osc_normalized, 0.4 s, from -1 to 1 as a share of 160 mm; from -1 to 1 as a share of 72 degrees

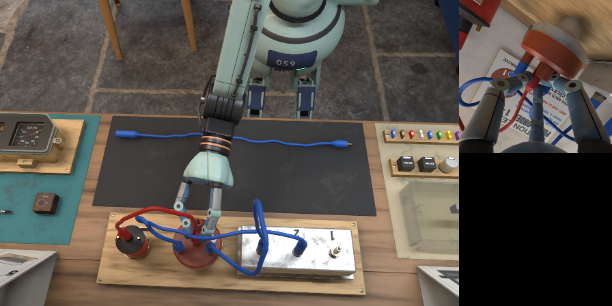R 634 -224 113, 94 -17 -30, 15 99 -9, 14, tips 0 -13 149, 8 13 147, -12 12 148. Base. Camera 811 -148 772, -46 -3 -89, -4 100 -1

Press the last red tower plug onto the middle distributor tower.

[-0.062, 0.028, 0.043, -0.002, -0.001, 0.000, 0.76, 0.000, -0.174, 0.093, 0.024, 0.117, 0.033, -0.068, 0.126, 0.049, 0.000, 0.000, 0.000]
